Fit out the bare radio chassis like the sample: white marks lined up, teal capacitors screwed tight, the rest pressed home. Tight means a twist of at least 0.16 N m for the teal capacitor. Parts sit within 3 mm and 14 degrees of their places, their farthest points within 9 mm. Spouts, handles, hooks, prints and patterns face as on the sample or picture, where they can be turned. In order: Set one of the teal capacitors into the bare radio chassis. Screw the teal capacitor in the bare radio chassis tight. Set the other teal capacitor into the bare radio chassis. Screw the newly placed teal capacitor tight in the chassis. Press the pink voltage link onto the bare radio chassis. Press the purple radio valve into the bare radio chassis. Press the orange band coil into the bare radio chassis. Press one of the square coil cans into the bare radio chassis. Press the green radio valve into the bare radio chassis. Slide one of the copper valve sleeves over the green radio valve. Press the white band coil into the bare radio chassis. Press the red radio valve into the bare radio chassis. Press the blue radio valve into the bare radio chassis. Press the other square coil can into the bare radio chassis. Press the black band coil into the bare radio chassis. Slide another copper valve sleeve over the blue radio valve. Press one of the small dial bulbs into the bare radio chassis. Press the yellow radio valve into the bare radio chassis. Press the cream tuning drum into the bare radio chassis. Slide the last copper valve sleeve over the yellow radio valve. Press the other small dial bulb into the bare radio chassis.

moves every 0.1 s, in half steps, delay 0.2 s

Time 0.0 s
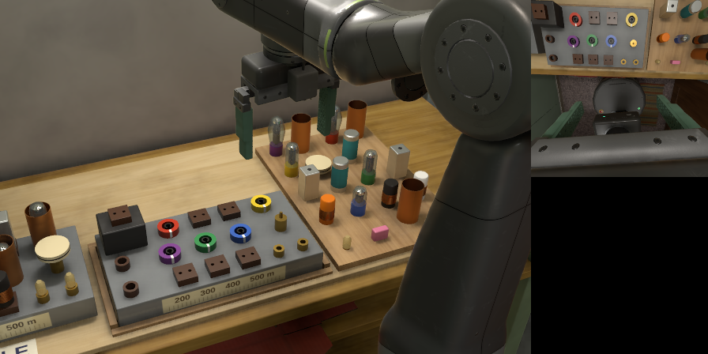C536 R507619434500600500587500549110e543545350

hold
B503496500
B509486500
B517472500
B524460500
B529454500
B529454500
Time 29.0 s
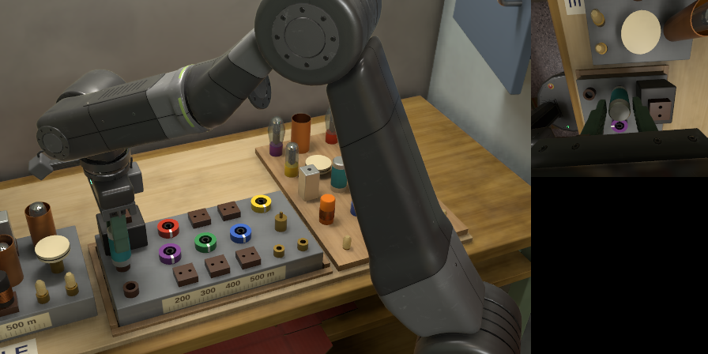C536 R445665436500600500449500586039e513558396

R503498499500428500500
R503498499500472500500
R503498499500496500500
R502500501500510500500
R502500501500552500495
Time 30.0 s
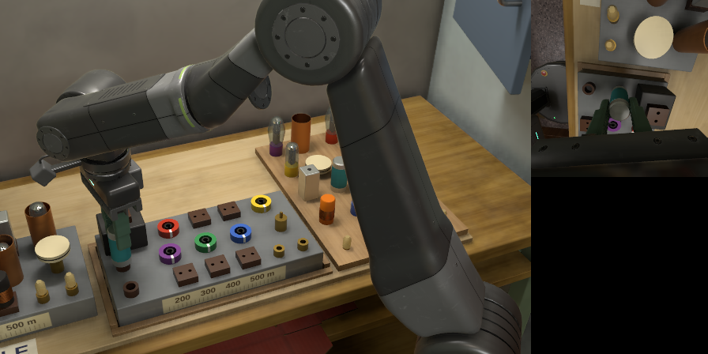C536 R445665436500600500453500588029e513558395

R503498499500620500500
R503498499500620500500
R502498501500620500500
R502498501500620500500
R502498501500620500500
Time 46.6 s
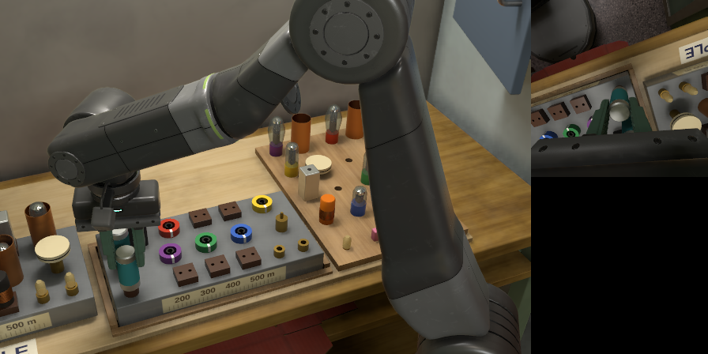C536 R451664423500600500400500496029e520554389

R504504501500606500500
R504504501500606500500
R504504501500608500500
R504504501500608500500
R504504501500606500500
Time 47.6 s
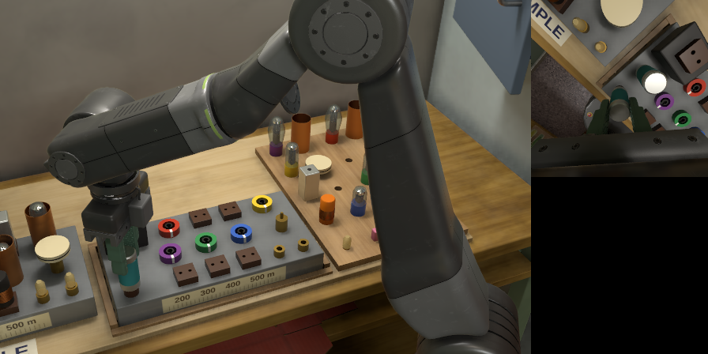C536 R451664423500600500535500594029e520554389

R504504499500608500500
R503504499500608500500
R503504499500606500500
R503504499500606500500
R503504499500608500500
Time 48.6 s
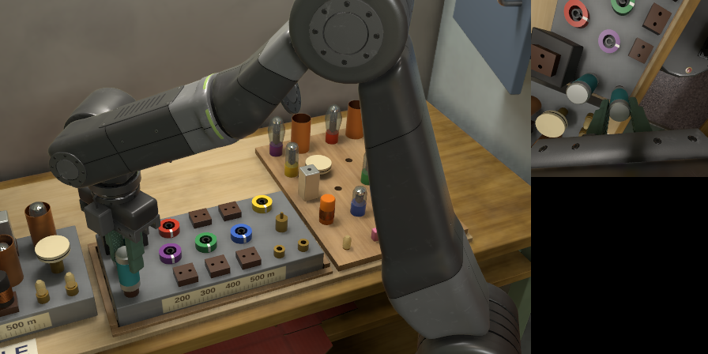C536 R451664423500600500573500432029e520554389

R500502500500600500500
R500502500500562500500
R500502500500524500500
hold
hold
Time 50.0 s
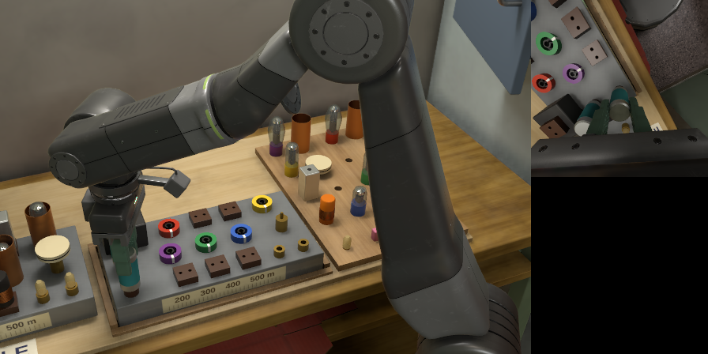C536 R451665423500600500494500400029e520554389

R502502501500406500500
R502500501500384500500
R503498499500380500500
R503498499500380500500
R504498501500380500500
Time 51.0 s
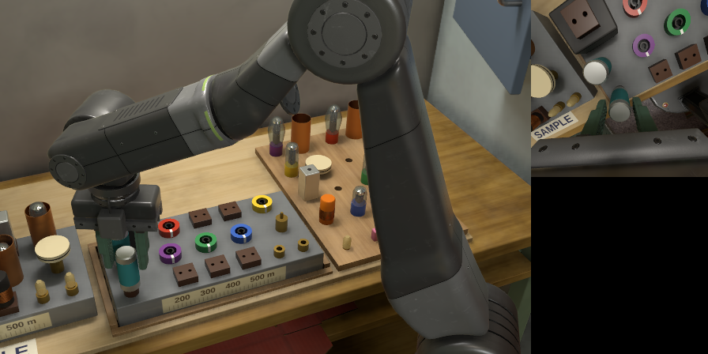C536 R451665423500600500600500497039e520554389

R502498501500382500500
R502500501501382498500
R503500499501380498500
R503498499500380500500
R502498501500380500500
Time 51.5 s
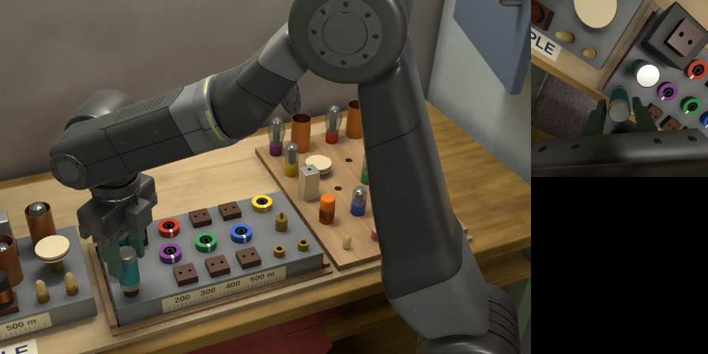C536 R451665423500600500537500593039e520554389

R502498501500380500500
R502498501500380500500
R502498501500380500500
R503498499500388500488
R503500499500428500500
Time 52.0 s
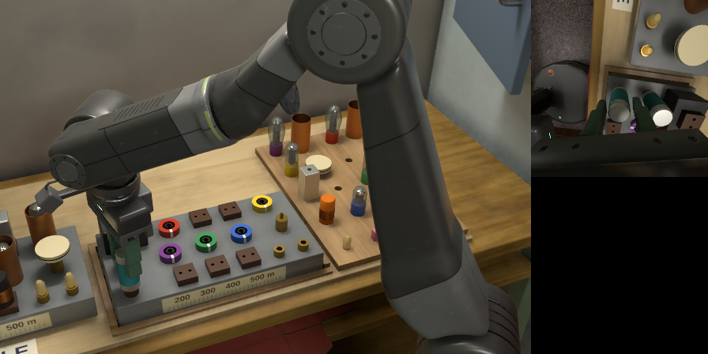C536 R451665423500600500433500574039e520554389

R502500501500472500500
R502498501500496500500
R502498501500510500500
R502498501500552500496
R502498501500596500500
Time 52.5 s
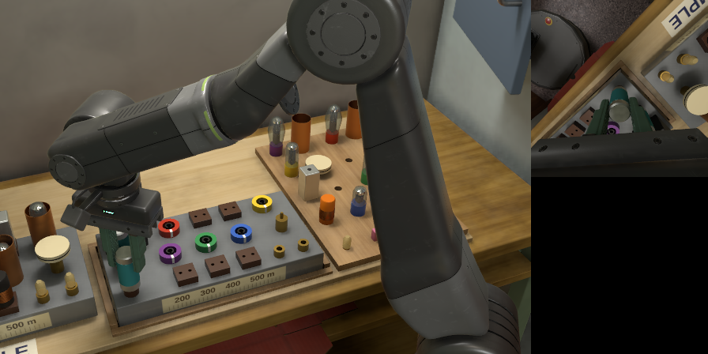C536 R451665423500600500404500528029e520554389

R502498501500616500500
R502498501500620500500
R502498501500620500500
R502498501500620500500
R502498501500620500500
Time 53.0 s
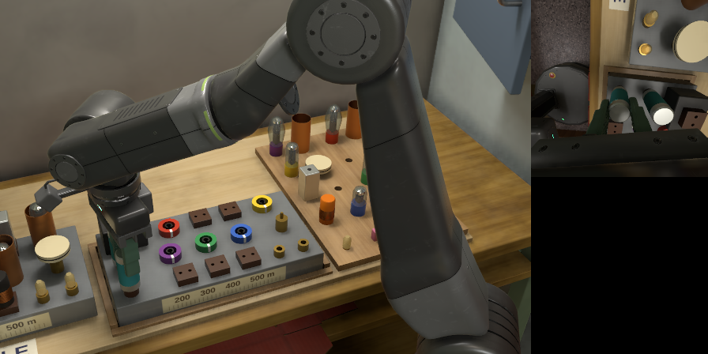C536 R451665423500600500455500589029e520555389

R502498501500620500500
R502498501500620500500
R502498501500620500500
R502496501500620500500
R502496501500620500500
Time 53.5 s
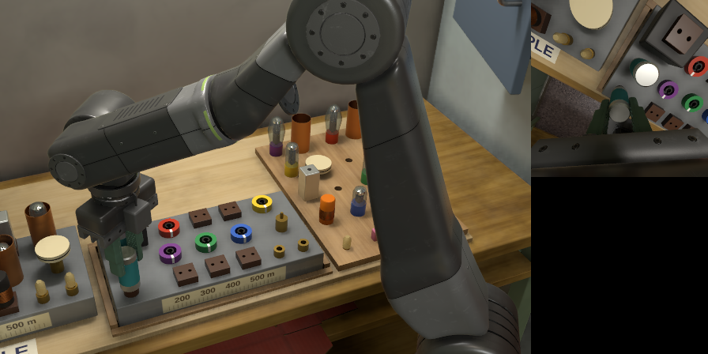C536 R451665423500600500560500580029e519555389

R502496501500620500500
R502496501500620500500
R502496501500620500500
R502496501500620500500
R503496499500620500500
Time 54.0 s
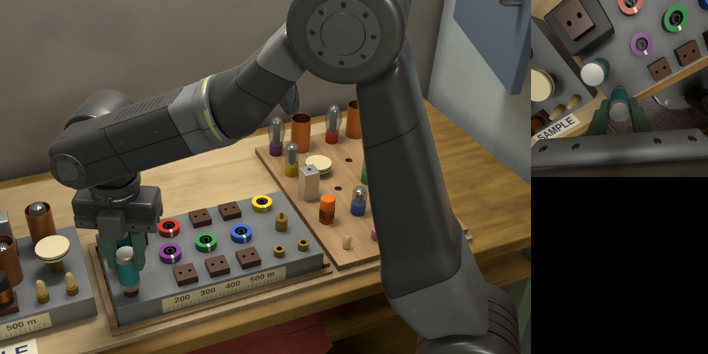C536 R451665423500600500598500481029e520555389

R503496499500620500500
R503496499500620500500
R503496499500612500500
R502496501500572500500
hold
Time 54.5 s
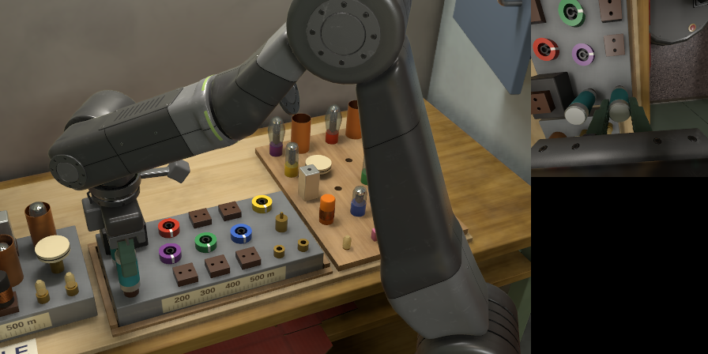C536 R451665423500600500526500403029e520554389

R502496501500504500500
hold
R503496499500500500510
hold
hold
hold
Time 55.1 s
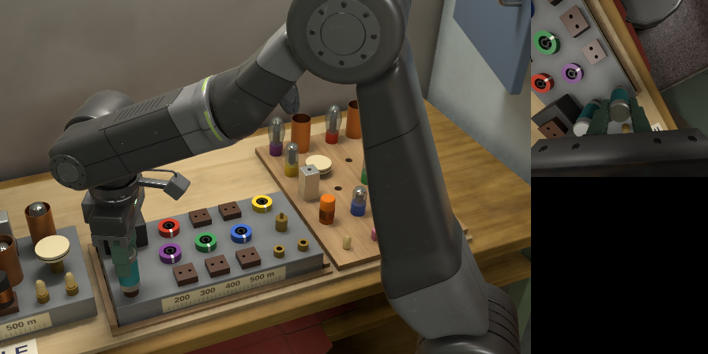C536 R451665423500600500494500400029e520554389

R504498501500490500500
R504500501500448500500
R502500501500406500500
R503500499500386500500
R503498499500380500500
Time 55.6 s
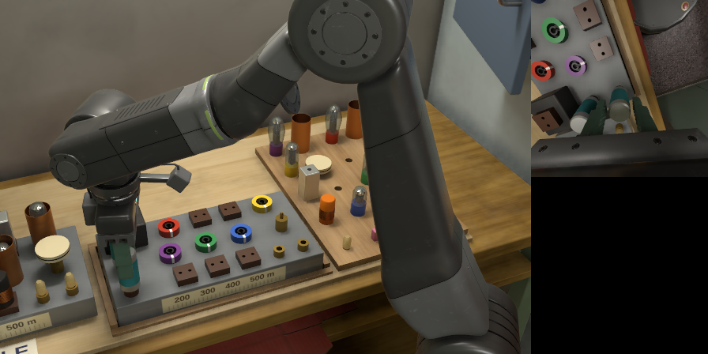C536 R451665423500600500520500402039e520554389

R502498501500380500500
R502498501500380500500
R502498501500380500500
R503498499500380500500
R503498499500380500500
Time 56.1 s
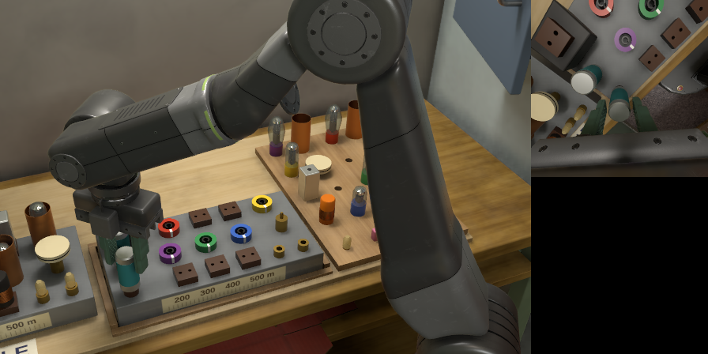C536 R451665423500600500597500475039e520554389

R502500501500380500500
R502500501500380500500
R502498501500380500500
R503498499500380500500
R502498501500382500500
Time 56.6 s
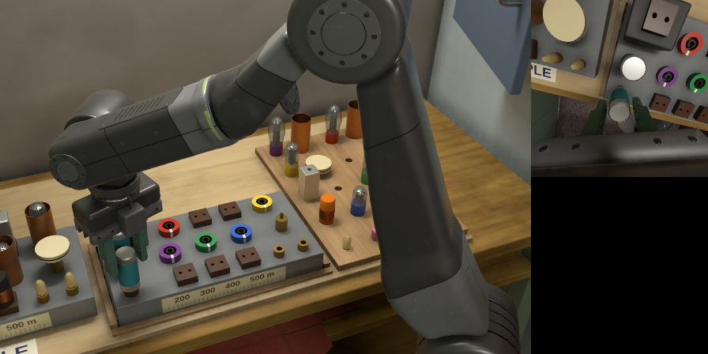C536 R451665423500600500565500576039e520554389

R502498501500382500500
R502498501500380500500
R503500499500380500500
R503500499500380500500
R502498501500380500500
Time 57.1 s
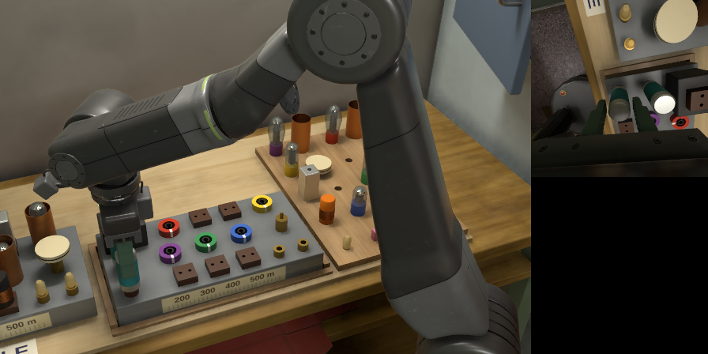C536 R451665423500600500461500592039e520554389

R502498501500388500487
R502498501500428500500
R502498501500472500500
hold
R502498501501510503500
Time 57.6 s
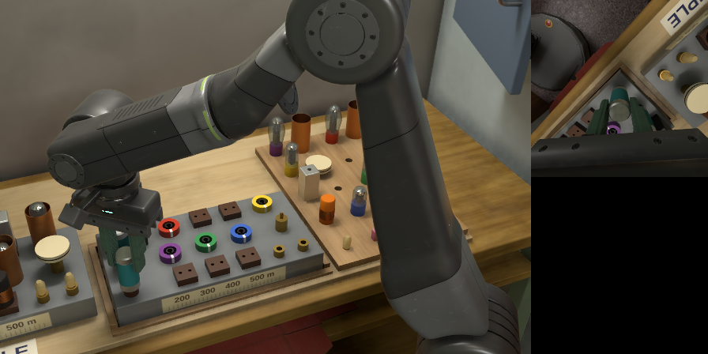C536 R451665423501600500404501529029e519555389

R502498501501552503496
R502498501500596500500
R502498501500616500500
R503498499500620500500
R503498499500620500500
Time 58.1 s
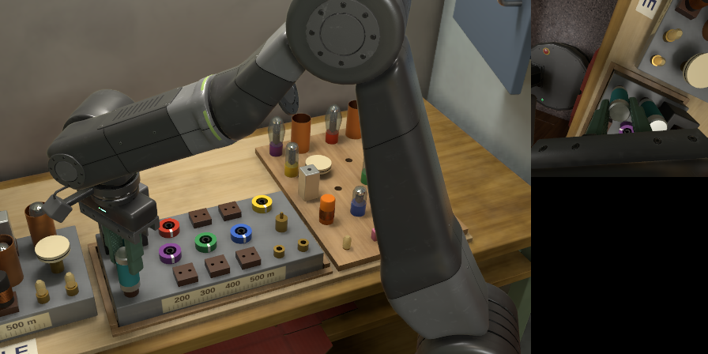C536 R451665423500600500428500569029e519555389

R504498499500620500500
R504498499500620500500
R504498499500620500500
R504498499500620500500
R503498499500620500500
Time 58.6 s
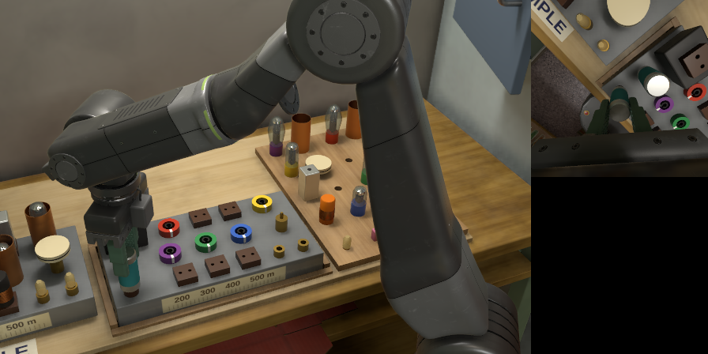C536 R451665423500600500530500595029e520554389

R503498499500620500500
R503498499500620500500
R503498499500620500500
R503498499500620500500
R503498499500620500500
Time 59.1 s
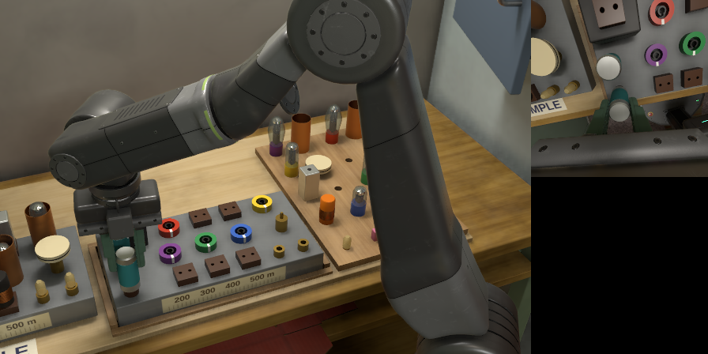C536 R451665423500600500599500514029e520554389

R503498499500620500500
R503496499500620500500
R503496499500620500500
R503496499500620500500
R503496499500612500500
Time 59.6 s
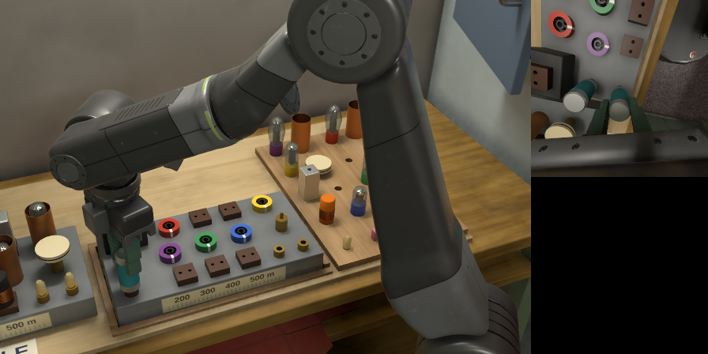C536 R451665423500600500556500417029e520554389

R503496499500572500500
hold
R503496499500504500500
hold
R503496499500500500510
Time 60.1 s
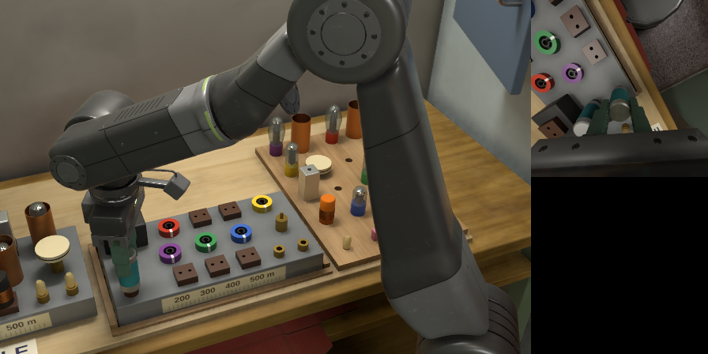C536 R451665423500600500494500400029e520554389

hold
hold
hold
R502498501500490500500
R502500501500448500500
R504500501500406500500
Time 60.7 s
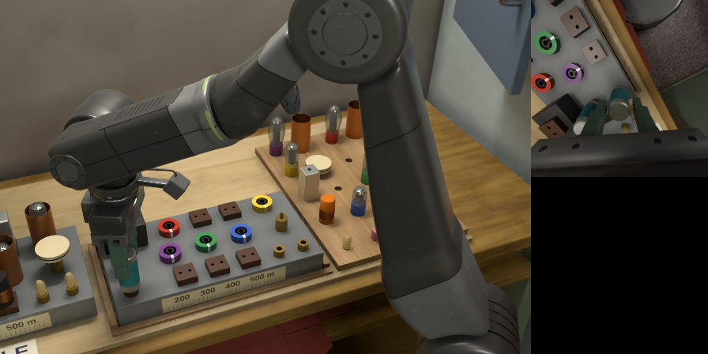C536 R451665423500600500495500400039e520554389

R504498501500386500500
R502498501500380500500
R503498499500380500500
R503500499500380500500
R502498501500380500500
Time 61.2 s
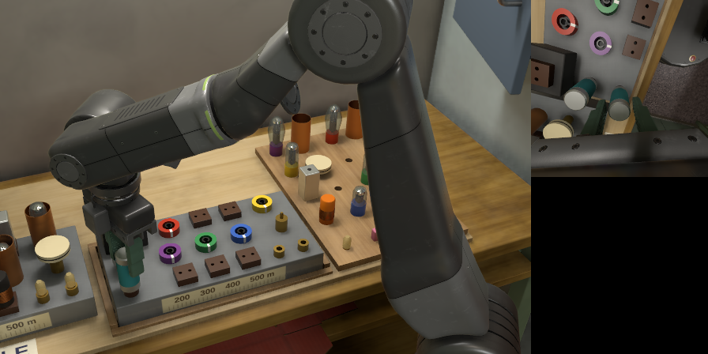C536 R451665423500600500576500435039e520554389

R502498501500380500500
R502498501500380500500
R503500499500380500500
R503500499501380498500
R502498501500380500500
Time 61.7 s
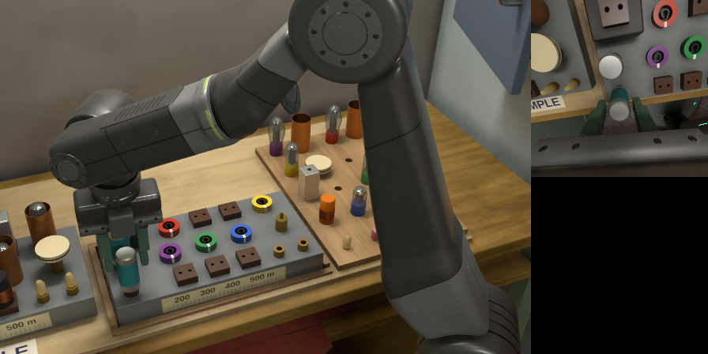C536 R451665423500600500592500540039e520554389

R502498501500380500500
R502498501500382500500
R503498499500380500500
R502498501500380500500
R502498501500380500500
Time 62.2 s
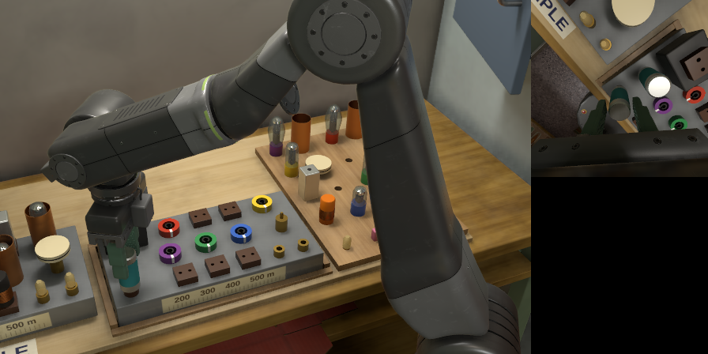C536 R451665423500600500504500600039e520554389

R502500501500380500500
R503500499500380500500
R503498499500388500487
R502498501500430500500
R502498501499474502500
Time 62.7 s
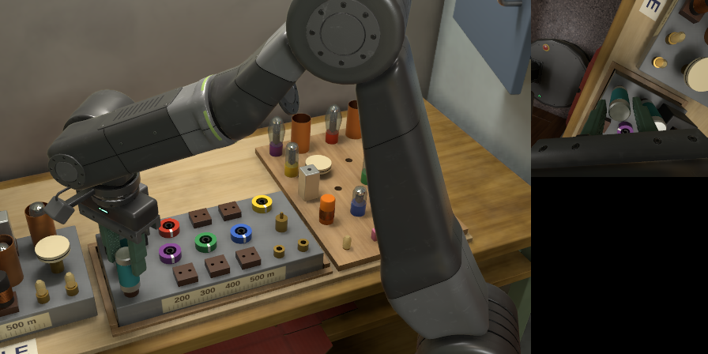C536 R451665423500600500412500548039e519555389

hold
R502498501500508500500
R502498501500552500500
R504498501500596500500
R502498501500616500496
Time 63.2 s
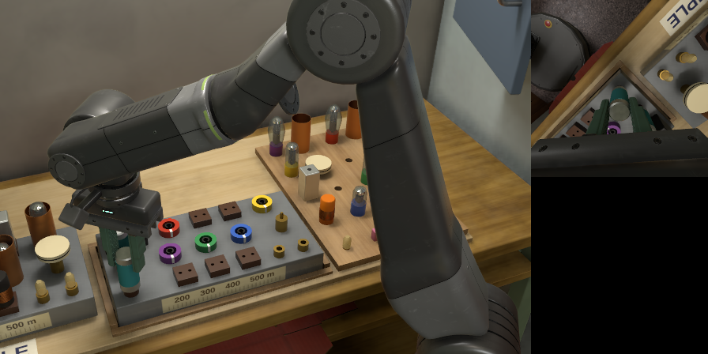C536 R451665423500600500406500535029e520555389

R504498499500620500500
R503498499500620500500
R503498499500620500500
R504498499500620500500
R504498499500620500500
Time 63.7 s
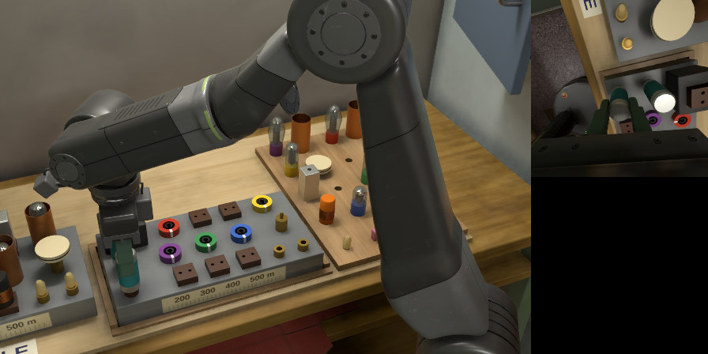C536 R451665423500600500486500599029e520554389

R504498499500620500500
R503498499500620500500
R503498499500620500500
R503498499500620500500
R503498499500620500500
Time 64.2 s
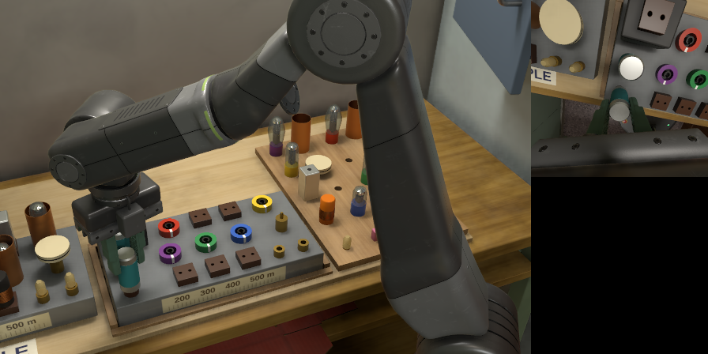C536 R451665423500600500576500565029e520554389

R503498499500620500500
R503498499500622500500
R503496499500622500500
R504498501500626500504
R504498501500626500500
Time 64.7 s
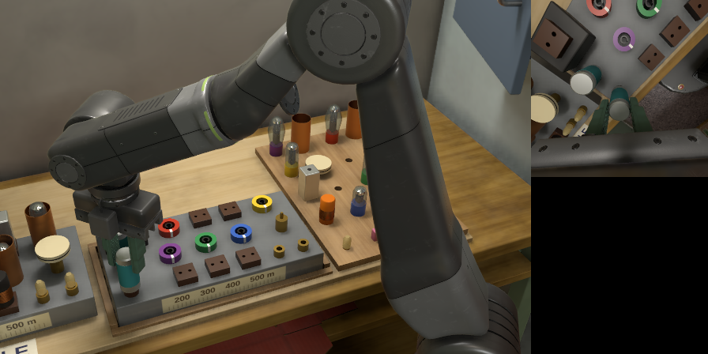C536 R451665423500600500587500451030e520554389

R504498501500626500500
R504498499500618500500
R503498499500576500500
R503498499500532500500
hold
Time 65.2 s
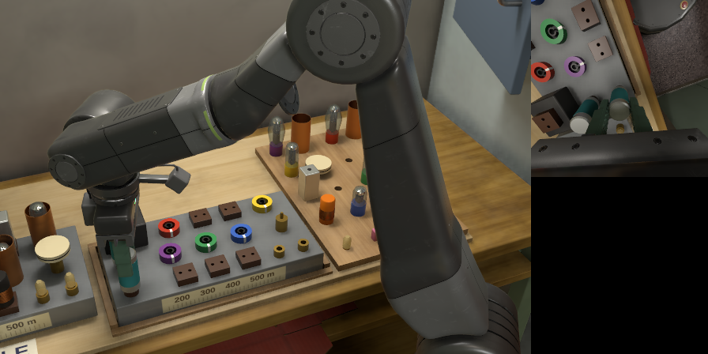C536 R451665423500600500502500400030e520555389

hold
R504498499500504500511
hold
hold
hold
R502494501
